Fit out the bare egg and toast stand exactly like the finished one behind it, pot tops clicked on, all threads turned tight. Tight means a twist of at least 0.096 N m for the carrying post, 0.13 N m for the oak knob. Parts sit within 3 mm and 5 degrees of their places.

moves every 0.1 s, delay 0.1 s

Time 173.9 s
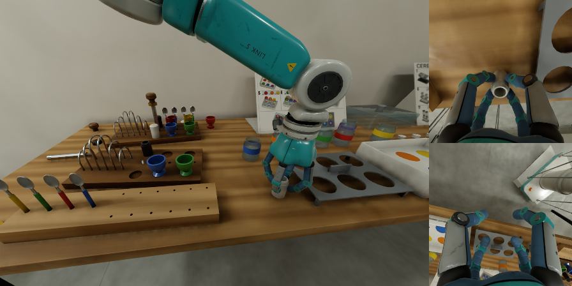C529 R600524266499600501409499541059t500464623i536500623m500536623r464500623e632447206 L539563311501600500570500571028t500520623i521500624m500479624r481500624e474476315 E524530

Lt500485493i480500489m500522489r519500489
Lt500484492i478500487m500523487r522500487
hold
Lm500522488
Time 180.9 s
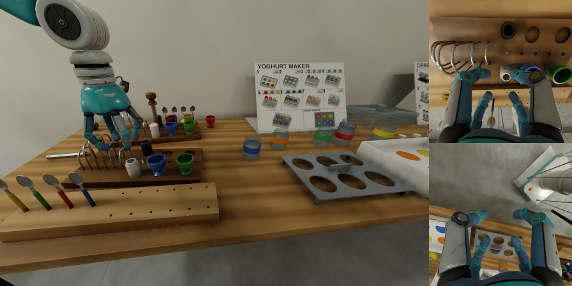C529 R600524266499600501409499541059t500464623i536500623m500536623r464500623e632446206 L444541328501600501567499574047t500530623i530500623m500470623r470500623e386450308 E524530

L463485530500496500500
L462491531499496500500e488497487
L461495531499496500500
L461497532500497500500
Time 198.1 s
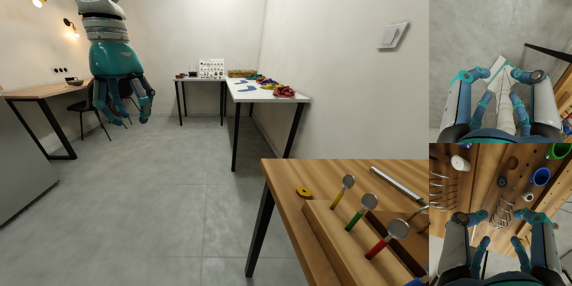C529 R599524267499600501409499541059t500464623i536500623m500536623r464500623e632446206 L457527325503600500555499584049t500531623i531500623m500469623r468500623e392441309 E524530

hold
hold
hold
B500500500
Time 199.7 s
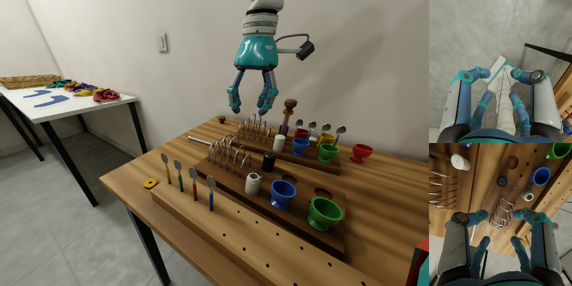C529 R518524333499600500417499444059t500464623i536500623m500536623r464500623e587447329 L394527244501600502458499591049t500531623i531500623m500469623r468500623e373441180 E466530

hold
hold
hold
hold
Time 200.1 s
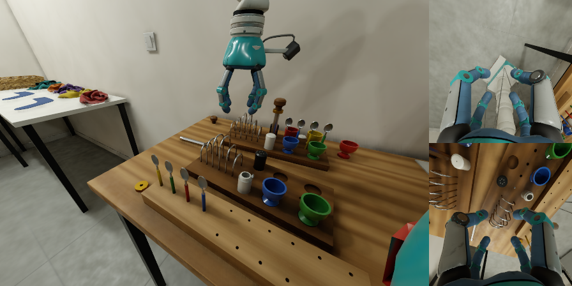C529 R515524334499600500419499441059t500464623i536500623m500536623r464500623e583446332 L393527240501600502455499589049t500531623i531500623m500469623r468500623e374441176 E464530

R501499500t500499500i501500500m500501500r499500500
R506499500
R513499501500501500500
R524499503t500499500i501500500m500501500r499500500
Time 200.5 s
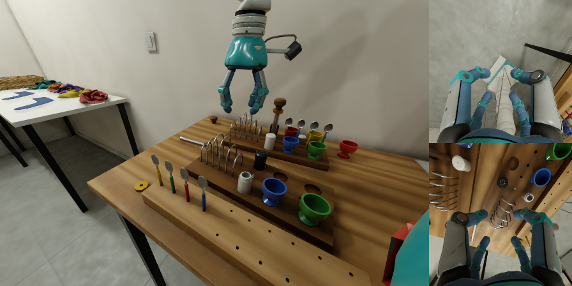C529 R517524334499600500419499441060t500463623i537500623m500537623r463500623e584447331 L393527240501600502455499589049t500531623i531500623m500469623r468500623e374441176 E464530

R535498506500502500500
R545499507500503500500
R550499508500503500500
R551499508500503499500
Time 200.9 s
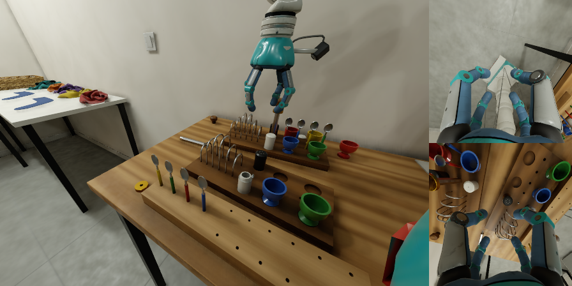C529 R533524336499600500417499444062t500462623i537500623m500537623r463500623e598447325 L393527240501600502455499589049t500531623i531500623m500469623r468500623e374441176 E464530

R551499508500503499500
R551499508500503500500
R551499508500503500500
R551499508500503499500
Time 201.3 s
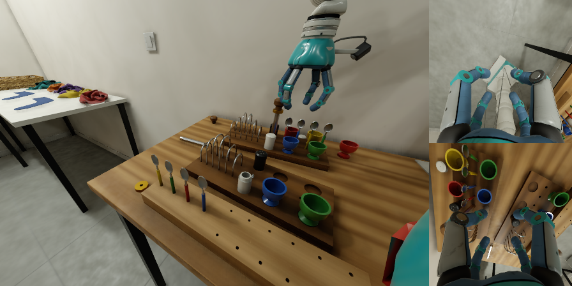C529 R555524340499600500415499448062t500462623i537500623m500537623r463500623e615448312 L393527240501600502455499589049t500531623i531500623m500469623r468500623e374441176 E464530

R551499509500503499500
R551499509500503499500 L500499500
R551500508500503499500e519505470
R551503508500503500500
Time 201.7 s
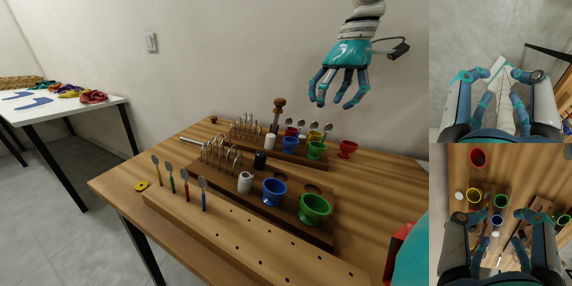C529 R577524343500600499412499452062t500462623i537500623m500537623r463500623e626448298 L393527240501600502455499589049t500531623i531500623m500469623r468500623e374441176 E464530

R549507508501503500500
R547514508500503499500
R544522507500503499500
R536532506500503500500
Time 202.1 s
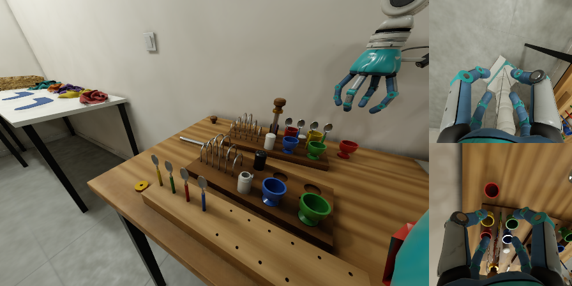C529 R598529347500600500410499456062t500462623i537500623m500537623r463500623e630450288 L393527240501600502455499589049t500531623i531500623m500469623r468500623e374441176 E464530

R528538505501503500500
R517539503
R508536501500502499500
R503527500
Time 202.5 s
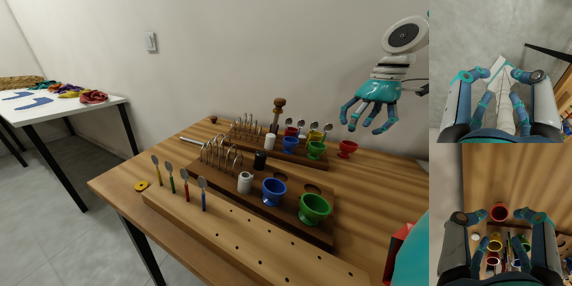C529 R608546348500600500409500459062t500462623i537500623m500537623r463500623e629450292 L393527240501600502455499589049t500531623i531500623m500469623r468500623e374441176 E464530

R501516500
R500507499
hold
hold
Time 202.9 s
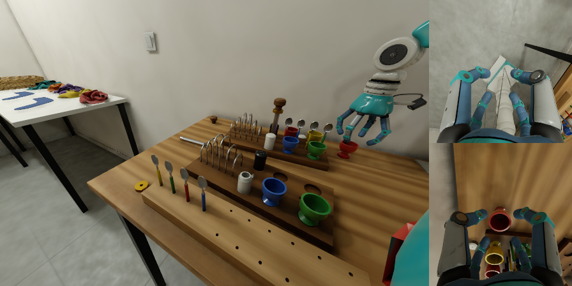C529 R609552348500600500408500460062t500462623i537500623m500537623r463500623e626451298 L393527240501600502455499589049t500531623i531500623m500469623r468500623e374441176 E464530

hold
hold
R500502500
R499506501500500501500
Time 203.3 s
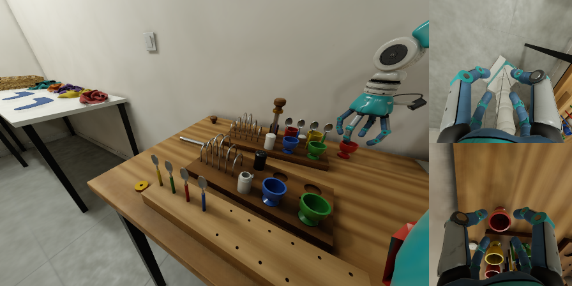C529 R609552348500600500408500460062t500462623i537500623m500537623r463500623e626451298 L393527240501600502455499589049t500531623i531500623m500469623r468500623e374441176 E464530

R499512501
R499516500t500504500i496500500m500496500r504500500
R500514499t500504499i494500499m500494499r506500499
R500508500t500503500i497500500m500497500r503500500
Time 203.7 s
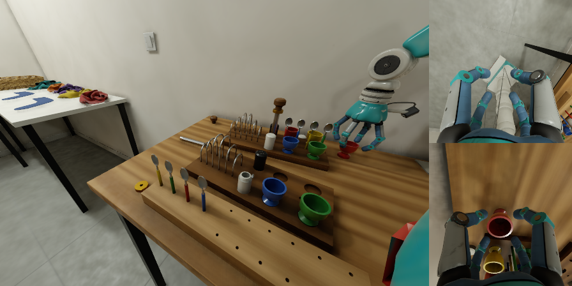C529 R608558349500600500408500460059t500464623i536500623m500536623r464500623e624451302 L393527240501600502455499589049t500531623i531500623m500469623r468500623e374441176 E464530

R500503499t500505499i493500499m500493499r507500499
Rt500510498i486500497m500486497r514500497
Rt500500501i501500501m500501501r499500501
R501499500t500501501i499500501m500499501r501500501
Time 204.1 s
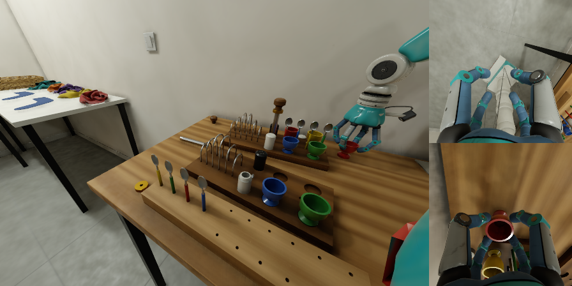C529 R608560349500600500408500460042t500471622i527500622m500527621r473500622e623452304 L393527240501600502455499589049t500531623i531500623m500469623r468500623e374441176 E464530

Rt500501500i498500500m500499500r502500500
Rt500509497i487500496m500487496r513500496
Rt500515494i479500491m500479491r522500491
Rt500515494i478500491m500479491r522500491
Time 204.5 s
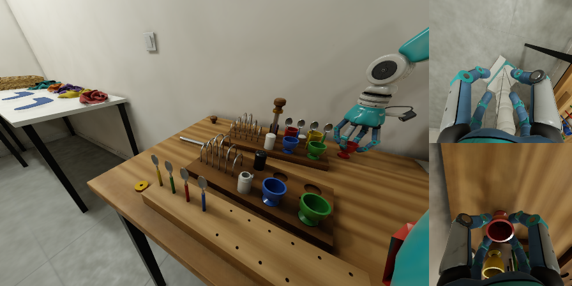C529 R608560349500600500408500460040t500472622i527500622m500526622r473500622e623452304 L393527240501600502455499589049t500531623i531500623m500469623r468500623e374441176 E464530

hold
Rt500513495
hold
hold
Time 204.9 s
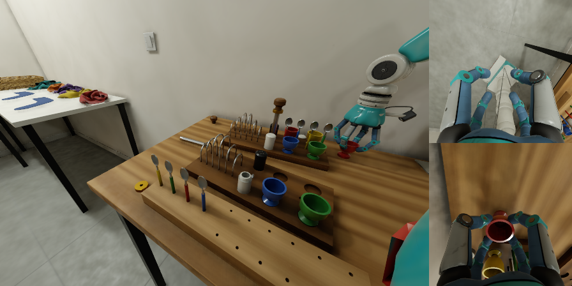C529 R608560349500600500408500460038t500473622i526500622m500525621r474500622e623452304 L393527240501600502455499589049t500531623i531500623m500469623r468500623e374441176 E464530

R500493500
R500486499500499500500
R500474499500495500500
R498464498500491500500
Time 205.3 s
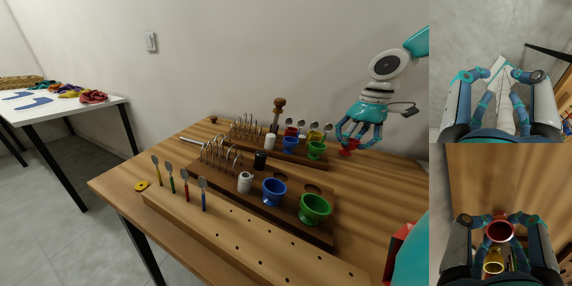C529 R608556349500600500409500459038t500473622i526500622m500525621r474500622e624451302 L393527240501600502455499589049t500531623i531500623m500469623r468500623e374441176 E464530

R494456494500487500500
R489454490500485500500
R481461485500485500500
R473472479500485500500
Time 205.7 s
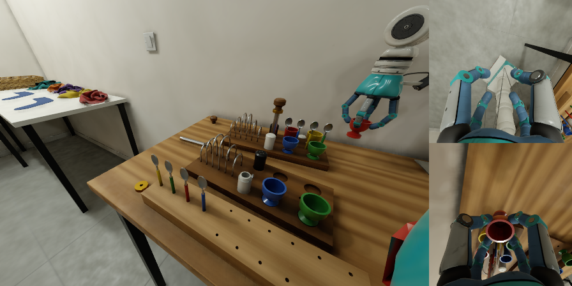C529 R604538346500600500419500442038t500473622i526500622m500525621r474500622e629449290 L393527240501600502455499589049t500531623i531500623m500469623r468500623e374441176 E464530

R464484476500485500500
R458493476500485500500
R454498481500484500500
R451500489500484500500
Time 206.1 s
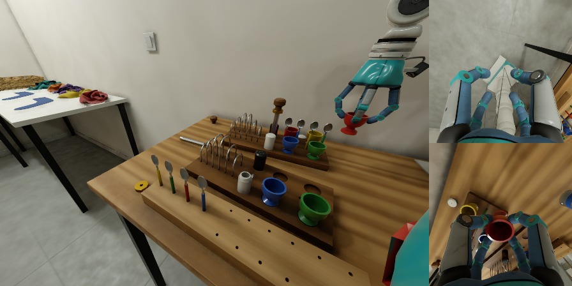C529 R588533336500600500434500425038t500473622i526500622m500525621r474500622e631448286 L393527240501600502455499589049t500531623i531500623m500469623r468500623e374441176 E464530

R450500499500484500500
R450499506500485500500
R455502509499486501500
R463505508500488501500
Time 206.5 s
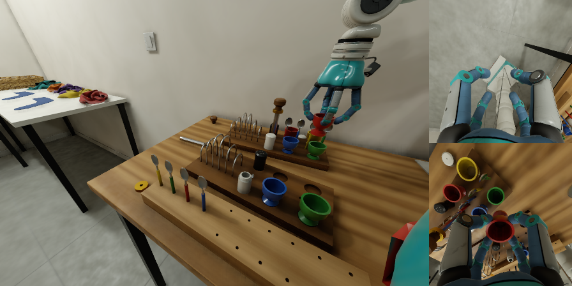C529 R567533337500600500454501411038t500473622i526500622m500525621r474500622e624449301 L393527240501600502455499589049t500531623i531500623m500469623r468500623e374441176 E464530

R476506505500491501500
R488506502500495500500
R496504501500498500500
hold
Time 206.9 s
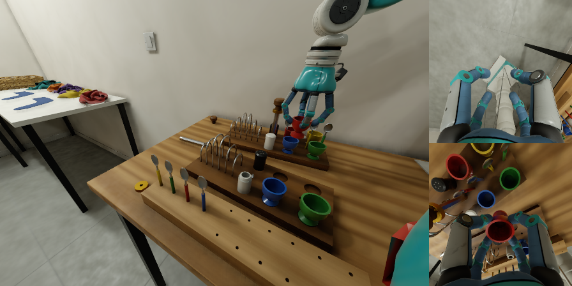C529 R557536339500600500464500407038t500473622i526500622m500525621r474500622e616450312 L393527240501600502455499589049t500531623i531500623m500469623r468500623e374441176 E464530

hold
hold
B496500501
B483500505
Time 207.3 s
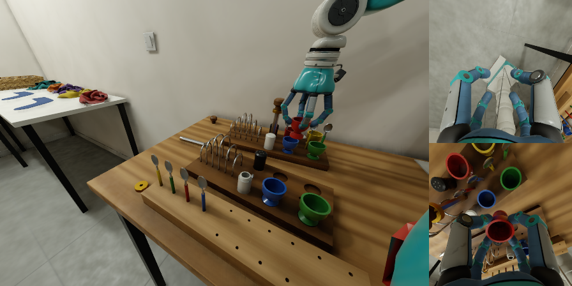C529 R557537339500600500464500407038t500473622i526500622m500525621r474500622e616451312 L393527240501600502455499589049t500531623i531500623m500469623r468500623e374441176 E464530

B468500513
B460498523
R501498497 B461498525
B470499521
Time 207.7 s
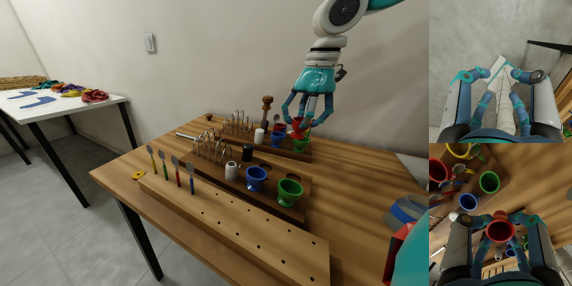C529 R557536339500600500464500407038t500473622i526500622m500525621r474500622e615451314 L393527240501600503455498589049t500531623i531500623m500469623r468500623e372442180 E464530

B485499516
hold
R499499502
hold
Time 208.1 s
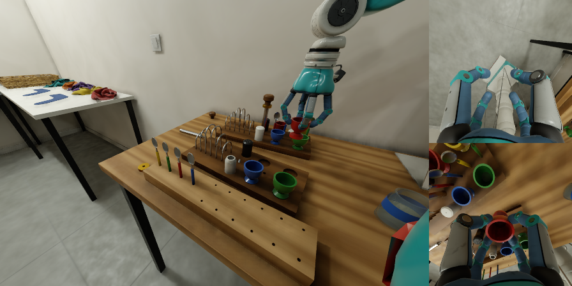C529 R557537339500600500464500407038t500473622i526500622m500525621r474500622e616450311 L393527240501600502455499589049t500531623i531500623m500469623r468500623e375441176 E464530

hold
hold
hold
R496501499500498500500 B500500500
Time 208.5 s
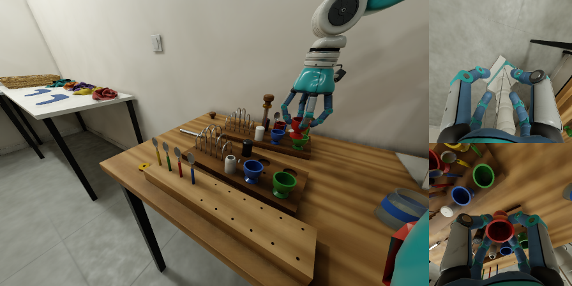C529 R557537339500600500464500407038t500473622i526500622m500525621r474500622e616451312 L393527240501600502455499589049t500531623i531500623m500469623r468500623e374441176 E464530

R492502497500495500500
R483506495500490500500
R475510495500486500500
R468516494500482500500
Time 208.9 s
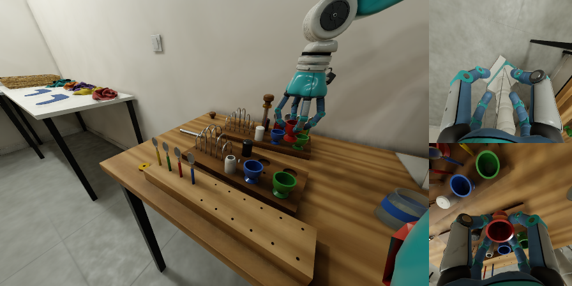C529 R552539338500600500474500403038t500473622i526500622m500525621r474500622e613451315 L393527240501600502455498589049t500531623i531500623m500469623r468500623e374441176 E464530

R466520493501479500500
R471521493501480500500
R479521495500484500500
R489517497500490500500
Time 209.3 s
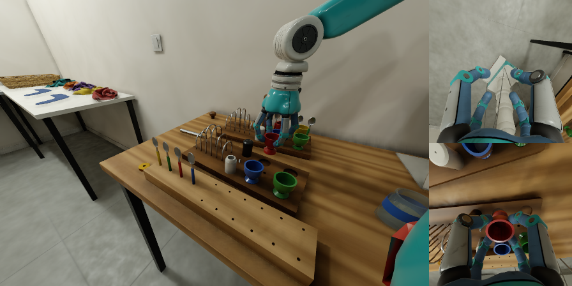C529 R539548336500600500503500400038t500473622i526500622m500525621r474500622e601457326 L393527240501600502455499589049t500531623i531500623m500469623r468500623e374441176 E464530

R496511498500495500500
R500504499
hold
hold
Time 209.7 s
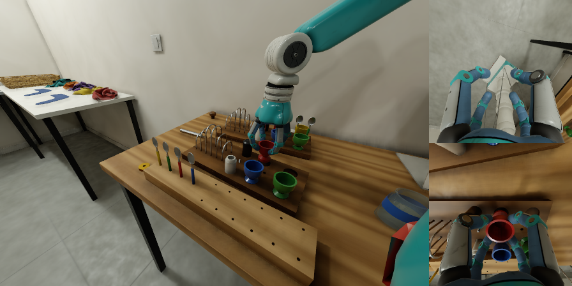C529 R537553335501600500510500401038t500473622i526500622m500525621r474500622e597460329 L393527240501600502455499589049t500531623i531500623m500469623r468500623e374441176 E464530

hold
hold
R501500500
R501502499500500501500
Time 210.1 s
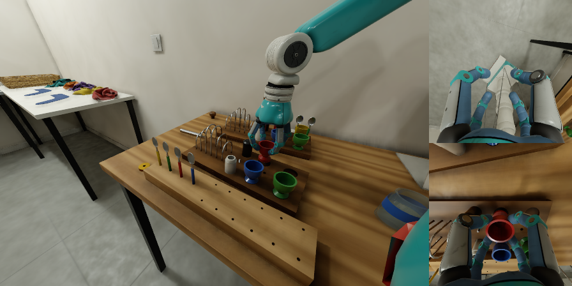C529 R537553335500600500510500400038t500473622i526500622m500525621r474500622e597460329 L393527240501600502455499589049t500531623i531500623m500469623r468500623e374441176 E464530

R502503499
R502503499501500501500
R501503500
R501502499
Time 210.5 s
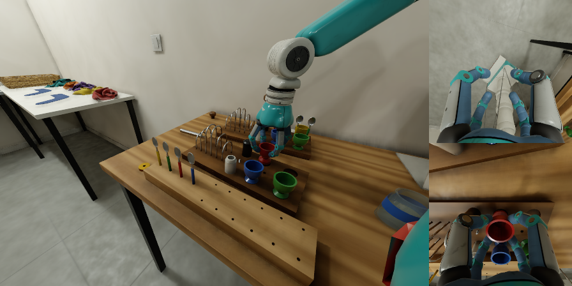C529 R538555335499600501510501400038t500473622i526500622m500525621r474500622e597461329 L393527240501600502455499589049t500531623i531500623m500469623r468500623e374441176 E464530

R501502500
R500502499
R500503499
R500503499
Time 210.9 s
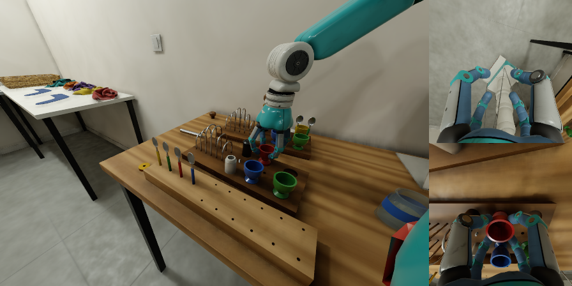C529 R537556335499600501510501400038t500473622i526500622m500525621r474500622e597461329 L393527240501600502455499589049t500531623i531500623m500469623r468500623e374441176 E464530

R500502500
R500501500
R501500499
hold
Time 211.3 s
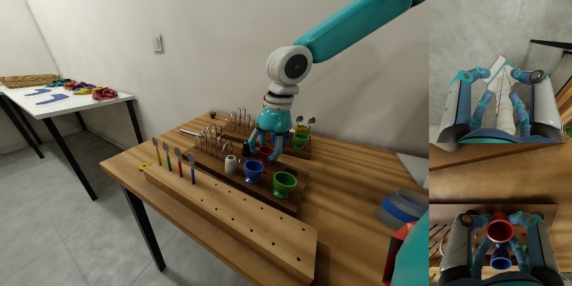C529 R537557335499600501510501400038t500473622i526500622m500525621r474500622e597462330 L393527240501600502455499589049t500531623i531500623m500469623r468500623e374441176 E464530

hold
Rt500510496i483500493m500485494r517500493
Rt500504499i493500498m500494498r507500498
Rt500499500i501500500m500501500r499500500
